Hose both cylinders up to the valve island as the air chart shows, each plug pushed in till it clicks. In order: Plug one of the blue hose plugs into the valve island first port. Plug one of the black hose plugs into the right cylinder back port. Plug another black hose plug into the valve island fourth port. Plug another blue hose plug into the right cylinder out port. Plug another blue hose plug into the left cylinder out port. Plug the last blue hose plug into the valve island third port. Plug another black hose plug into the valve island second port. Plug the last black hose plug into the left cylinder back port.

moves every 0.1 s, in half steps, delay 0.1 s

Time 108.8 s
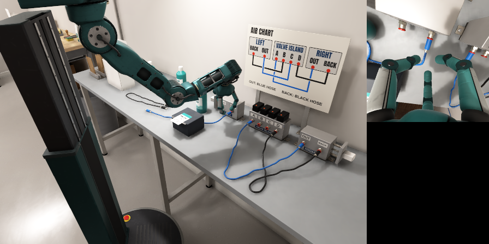C533 R539652506512599506548499413036t500473653i523513653m478513653e481607463

hold
hold
hold
hold
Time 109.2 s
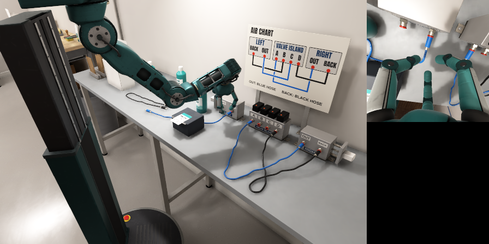C533 R539652506511599506549499413036t500473653i523513653m477513653e481607463

B501500496
B503500485
B506500469
R503500497 B509500453
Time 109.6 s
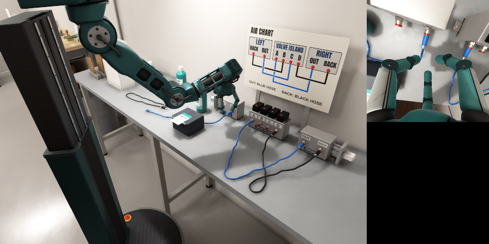C533 R542652501511599505545499411036t500473653i523513653m477513653e483607460

R504500495 B512499441
R504502495 B514499433
B515499430
R501500498 B515499430
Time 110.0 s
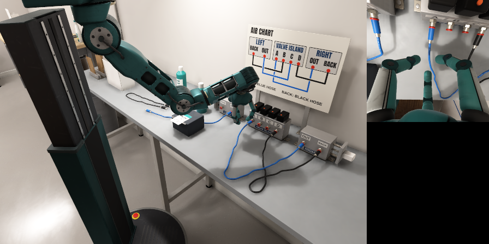C533 R558652474512599503527499404036t500473653i523513653m477513653e491607445

B513499434
B511499441
B509499453
R497498501 B507500468
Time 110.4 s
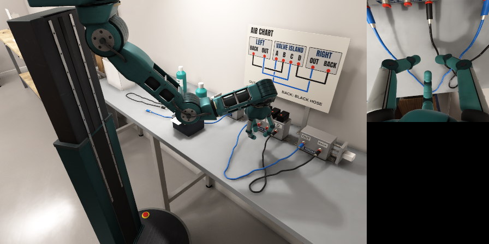C533 R566652450512599501511500401036t500473653i523513653m477513653e495607434

R499498504 B503500485
R498500506
hold
hold
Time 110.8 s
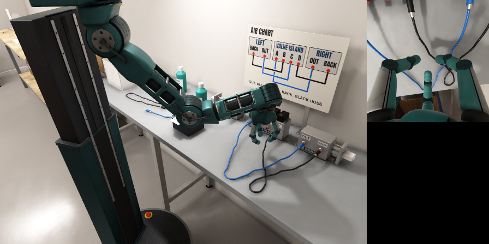C533 R567652444512599501507500400036t500473653i523513653m477513653e497607429

hold
hold
hold
hold
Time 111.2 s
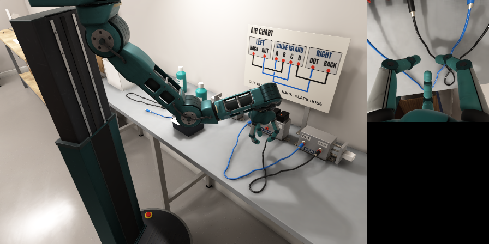C533 R567652444512599500507500400036t500473653i523513653m477513653e496607430

hold
R478492517500496500500
R456486535502492501500
R432478553502486501500
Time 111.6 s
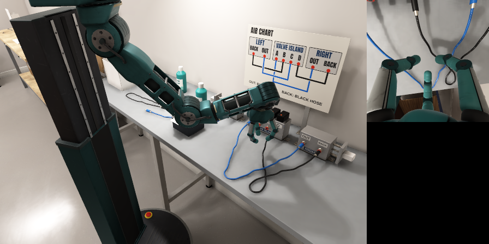C533 R564651447512599501509500400036t500473653i523513653m477513653e495608430

R419474564502484501500
R408472573505484497500
R402476577510484495500
R400480577512484495500
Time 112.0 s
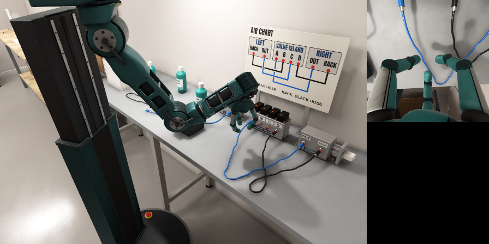C533 R547646460514599505520502402036t500473653i523513653m477513653e485615435

R400486577512482495500
R402490577511478497500
R401496579509472498500
R402498577508468502500
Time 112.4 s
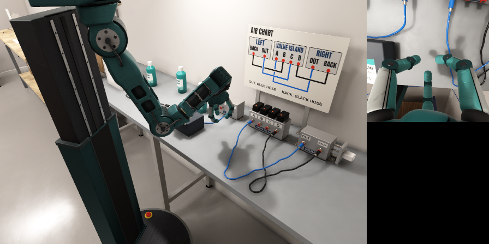C533 R526643477516598515534508406036t500473653i523513653m477513653e470622438

R402500577505466504500
R404500578505464504500
R403500580503462503500
R401500579503462503500
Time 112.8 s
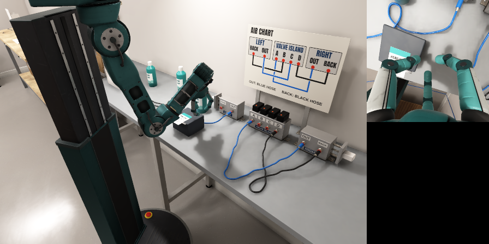C533 R506643494511597521556512418036t500473653i523513653m477513653e461624441

R403500580501460504500
R403502580498460506500
R403502580498458506500
R403508580495458503500
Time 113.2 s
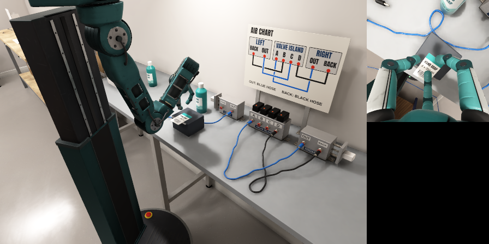C533 R482643512501598522579513440036t500473653i523513653m477513653e457624448

R405516580493456502500
R405526580489456503500
R408536579485456502500
R410546578489462503500
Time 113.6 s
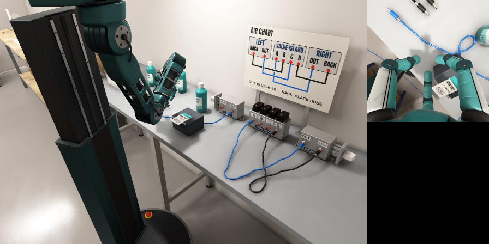C533 R464647526495599514592510463036t500473653i523513653m477513653e456622457

R413554574495470503500
R420556566499476504500
R429552558501480502500
R445540546501486502500
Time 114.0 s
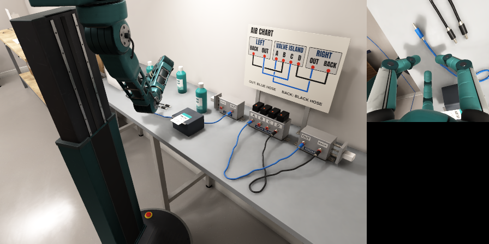C533 R445659542491599508598510485036t500473653i523513653m477513653e452616472

R463528533501492502500
R482516518
R494506507
hold
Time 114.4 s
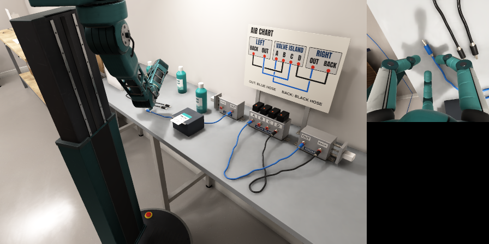C533 R440663547490599508599511488036t500473653i523513653m477513653e450614475

hold
R498522506
R494542513
R490548512500498500500
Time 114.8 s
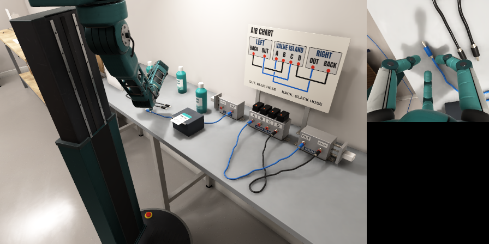C533 R439666547490599508599511488036t500473653i523513653m477513653e450614476

R493540508t500503500i497498500m503498500
R497528503t500505500i495497500m505497500
R498516499t500505500
Rt500505500i495497500m504498500
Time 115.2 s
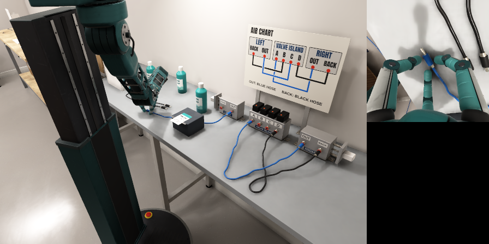C533 R438673549490599508599511489027t500478653i519511653m482510652e450613478

R498508499t500505500i495497500m503498501
Rt500505500i495497500m503498501
Rt500505500i495497500
R501508498t500501500i499500500m503499501
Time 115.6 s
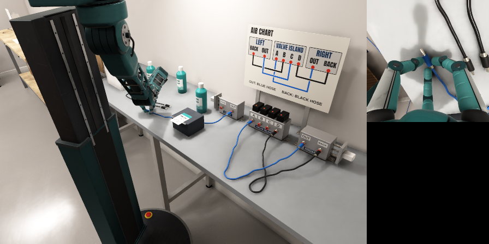C533 R438674549490599508599511489018t500482653i515509653m486508652e450613478

Rt500506497i493496496m505497497
Rt500518490i477487485m520488487
Rt500530481i465480471m532482473
Rt500530480i462478466m534481469
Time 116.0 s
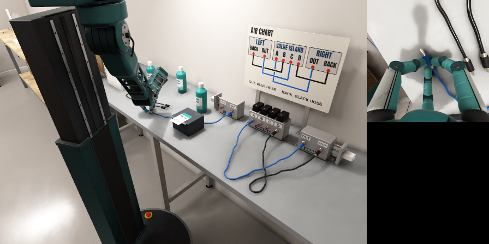C533 R438674549490599508599511489009t500488650i514508652m492505649e450613478

Rt500524483m530483472
Rm529483473
hold
Rt500521485i463478469m527484475
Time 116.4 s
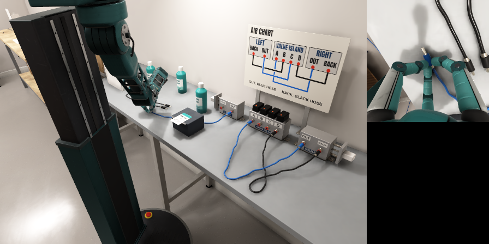C533 R438674549490599509599511489005t500493648i515508652m494504648e450613477

Rt500518488i466481474m523486480
Rt500514492i470483480m519489485
Rt500510494i475485484m515491489
Rt500507496i479488488m511494493
hold
R501504498t500508496i478487487m512493492
R502482499t500509495i476486486m513492491
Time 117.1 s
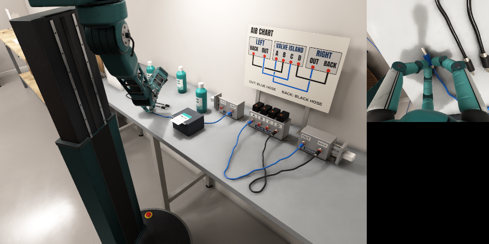C533 R438674549490599509599511489005t500492649i515509652m494504649e450613477

R508454494498504499500t500510494i475486485m514492490
R523434486500510500500t500511494i474485484m516491489
R541430473500516500500t500512493i473484483m517490488
R562428460500524500500t500513492i472484481m517490487
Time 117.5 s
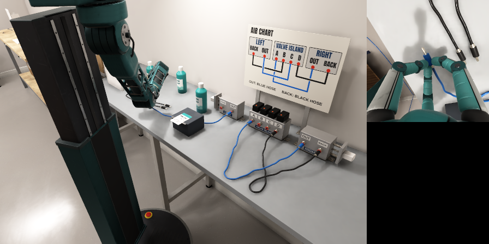C533 R443662546490599509598511483005t500492649i515509653m494504649e451615474

R574430453500530500500t500514492i471483481m519489486
R582432449498534499500t500515491i470483479m519489485
R584434450498534499500i469482478m520488484
R584436448498536499500t500516490i468482477m521488483
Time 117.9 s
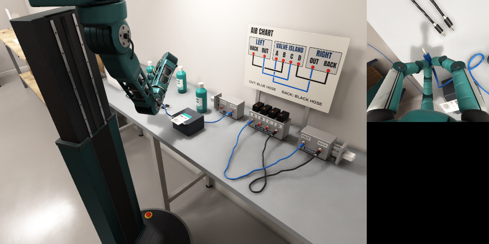C533 R457649537492599511592511464005t500493649i515509653m494504649e455618468

R584442441498536499500t500517489i467481476m522487482
R584454433502538501500
R585470425506538502500t500518488i466480474m524486480
R583488418506536500500i465480473m524486479
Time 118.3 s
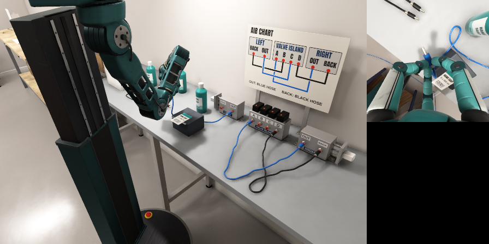C533 R475638525495599514579513440005t500493649i515509653m494504649e460619461

R581502416506534500500t500519487i464479472m525485478
R580510413504534499500
R579512411502534499500t500520486i463478470m527485476
R577514410501534498500i462478469m527484475
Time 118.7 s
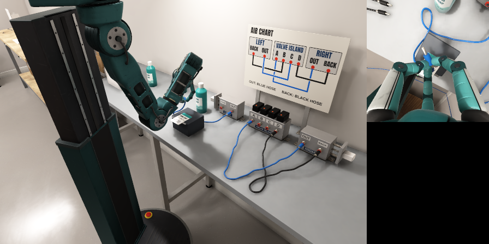C533 R494639504499598521559517421004t500493649i515509653m494504649e461623446

R579514411499534498500t500521485i461478468m528484474
R579512411499532498500i460477467m529483473
R579512411497532497500t500522484i460477466m529483472
R581514411496532499500t500523483i459476464m530483470
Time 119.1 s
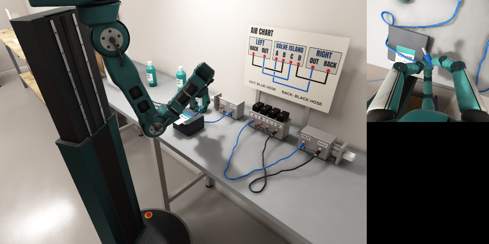C533 R508641488504598521542518411004t500494649i515509653m494503650e461624440

R584514412494532500500
R594516422491528503500
R605520435488526507500
R619526452488534505500
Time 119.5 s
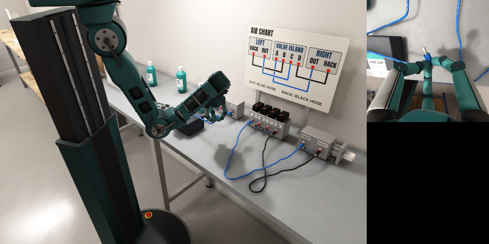C533 R525645472505599516520515403004t500494648i515509653m494503650e467623436

R626532469494540500500
R628534482499544498500
R624534489499542496500
R609534497499536496500
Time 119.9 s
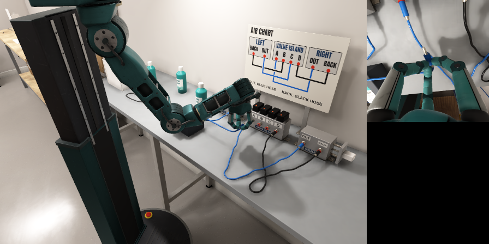C533 R551652465507599512491512401004t500494648i515509653m494503650e481617435

R593538504499526496500
R576540512497514495500
R559542518
R544530519499500496500
